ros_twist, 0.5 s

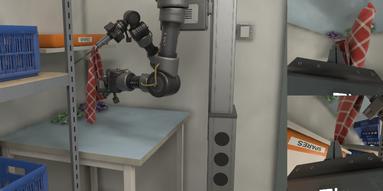R 475 -76 1188, 72 32 -62, -66 60 -45, 2. L 444 -66 946, 44 -74 -50, 88 47 8, 2. Base. Camera -79 1489 1236, 21 -96 -18, -98 -21 -1

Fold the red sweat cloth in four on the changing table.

right_twist: {linear: {x: 0.002, y: 0.001, z: -0.008}, angular: {x: 0.44, y: 0.21, z: -0.38}}
right_gripper: {position: 0.003}
left_twist: {linear: {x: -0.016, y: 0.047, z: 0.012}, angular: {x: 0.25, y: -0.16, z: 0.14}}
left_gripper: {position: 0.003}
cmd_vel: {linear: {x: 0.000, y: 0.000}, angular: {z: 0.000}}
